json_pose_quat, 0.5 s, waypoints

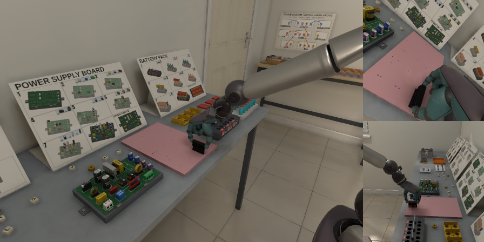R 564 -34 833, 0 0 -100, 100 6 0, 31, tips 15 15 124, 15 77 126, 6 44 74, -10 40 66, -21 39 59. Base. Camera 182 515 1251, 58 -68 -45, -76 -65 2
{"arm": {"position": [0.564, -0.034, 0.833], "rotation": [0.001, 0.686, 0.728, 0.000], "gripper": 0.031, "thumb": [0.015, 0.015, 0.124], "index": [0.015, 0.077, 0.126], "middle": [0.006, 0.044, 0.074], "ring": [-0.010, 0.040, 0.066], "little": [-0.021, 0.039, 0.059]}, "base": [0.000, 0.000, 0.000]}

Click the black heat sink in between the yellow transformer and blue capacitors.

{"arm": {"position": [0.566, -0.032, 0.854], "gripper": 0.014, "thumb": [0.016, 0.029, 0.122], "index": [0.016, 0.063, 0.123], "middle": [0.006, 0.044, 0.069], "ring": [-0.010, 0.040, 0.061], "little": [-0.020, 0.040, 0.055]}}
